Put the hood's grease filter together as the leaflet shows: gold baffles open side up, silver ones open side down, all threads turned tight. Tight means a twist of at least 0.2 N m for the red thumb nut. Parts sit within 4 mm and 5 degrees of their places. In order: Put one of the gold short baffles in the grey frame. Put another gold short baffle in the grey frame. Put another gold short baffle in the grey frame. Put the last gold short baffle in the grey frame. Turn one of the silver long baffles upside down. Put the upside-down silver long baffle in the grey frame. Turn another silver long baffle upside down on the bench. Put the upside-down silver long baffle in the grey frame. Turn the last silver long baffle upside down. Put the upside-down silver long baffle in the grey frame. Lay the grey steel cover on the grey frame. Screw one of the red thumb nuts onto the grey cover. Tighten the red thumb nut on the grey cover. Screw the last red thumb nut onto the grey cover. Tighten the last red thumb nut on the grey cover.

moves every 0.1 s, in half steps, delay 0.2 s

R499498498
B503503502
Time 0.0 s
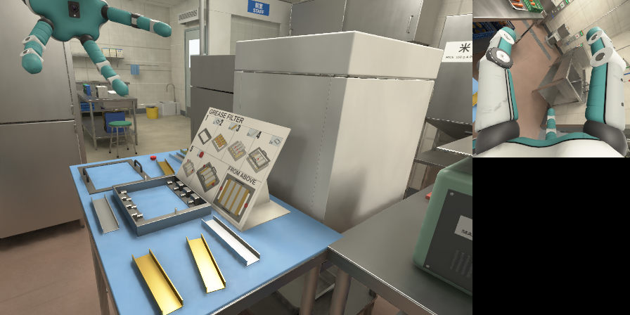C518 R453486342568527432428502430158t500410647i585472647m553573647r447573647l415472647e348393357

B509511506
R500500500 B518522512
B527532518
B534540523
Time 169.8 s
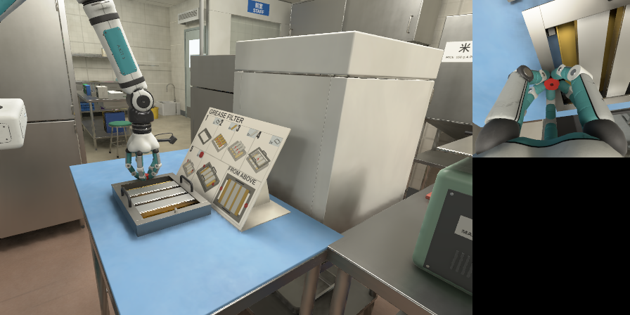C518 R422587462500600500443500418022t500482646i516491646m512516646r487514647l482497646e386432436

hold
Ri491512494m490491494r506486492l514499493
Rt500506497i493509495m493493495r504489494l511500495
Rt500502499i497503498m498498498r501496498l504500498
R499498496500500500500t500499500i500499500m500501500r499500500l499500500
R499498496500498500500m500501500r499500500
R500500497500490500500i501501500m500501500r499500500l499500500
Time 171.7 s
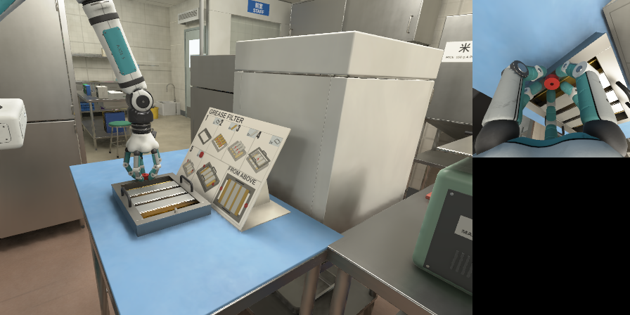C518 R421587461500600500553500415036t500474647i525492646m515521646r484521647l475493647e386432436

R500498497502502499500t500507500i494502500m497495500r504495500l507502500
Rt500510500i491503500m495492500r505494500l510503500
R499500498500504500500t500505500i496502500m498496500l505501500
R499500498500514500500t500500499i495502500m498496500r503496500l505501500
R500500497500528500500t500503498i496501498m498497498r503496498l504501498
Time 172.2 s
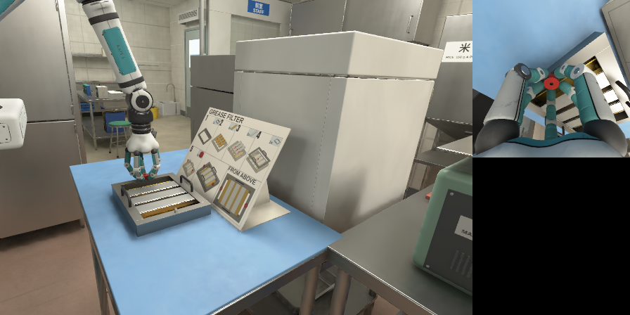C518 R421587461500600501552501415026t500480647i520493647m512518646r487517647l480494647e386432435

R500500497500542500500t500507497i491503495m494492495r505492495l509503495
R499500498500548500500t500511495i487505492m491489492r508488492l514504491
R499498498500550500500i488507492r506488492l515502492
R499498498500552500500i489508493m490491493l514499493
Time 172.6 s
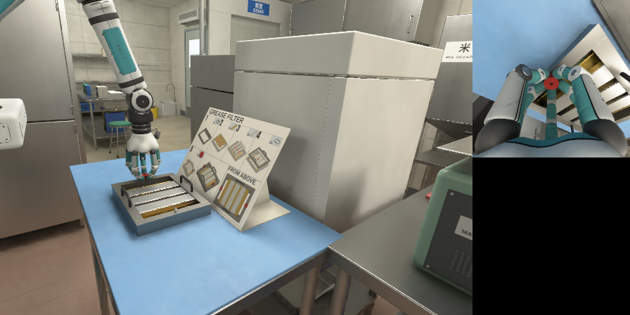C518 R421587461500600500535500406023t500480646i518492647m512515646r490516647l482495647e386432436

R500498497500552500500i489510493m488492493r503487493l514497493
R500498497500552500500i490512493m487494493r501486493l515496493
R500498497500552500500i491514493m486495493r499484493l515495493
R499498496500552500500
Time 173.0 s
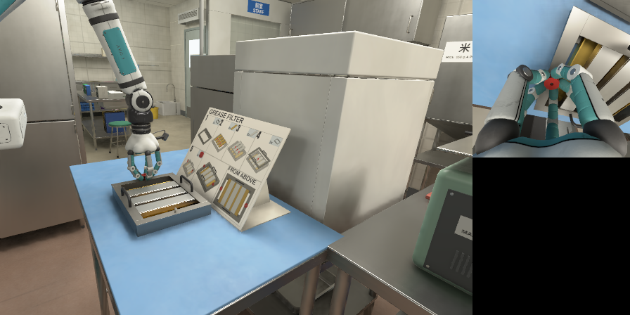C518 R421587461500600500499500400022t500482646i516489646m515513646r494517646l482498646e386432436

R497498497500542500500i493515494m485497494r496481493l516494493
R497498497500522500500m485498495l517492492
hold
Rm483499495
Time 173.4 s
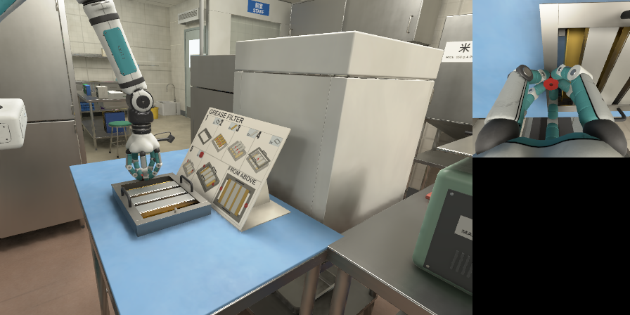C518 R422587461500600500465500406021t500482646i516491646m515511645r492517646l482498646e386432436

hold
Rt500505498i495505497m494497497r501493497l508498497
R499496498t500501500i499500500m502498500r501501500l500501500
Rt500500499i500501500m503498500r500501500l499500500
